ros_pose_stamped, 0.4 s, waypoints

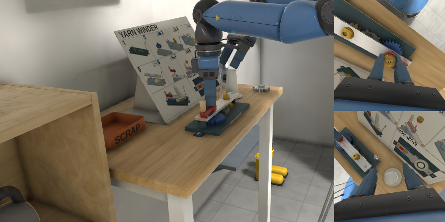R 502 -127 122, 33 45 -83, 81 -59 1, 62. L 455 119 75, 0 0 -100, -38 93 0, 27. Base. Camera 79 903 357, 52 -79 -33, -85 -53 -8
right_pose: {position: {x: 0.5021, y: -0.1270, z: 0.1224}, orientation: {x: -0.851, y: -0.435, z: -0.264, w: 0.131}}
right_gripper: {position: 0.0623}
left_pose: {position: {x: 0.4547, y: 0.1190, z: 0.0748}, orientation: {x: -0.192, y: 0.981, z: 0.001, w: 0.001}}
left_gripper: {position: 0.0268}
base: {forward: 0.0000, left: 0.0000, turn_left: 0.000}

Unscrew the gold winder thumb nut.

right_pose: {position: {x: 0.5019, y: -0.1271, z: 0.1225}, orientation: {x: -0.851, y: -0.435, z: -0.264, w: 0.131}}
left_pose: {position: {x: 0.4549, y: 0.1189, z: 0.0764}, orientation: {x: -0.603, y: 0.798, z: 0.002, w: 0.000}}
left_gripper: {position: 0.0014}
base: {forward: 0.0000, left: -0.0001, turn_left: 0.000}
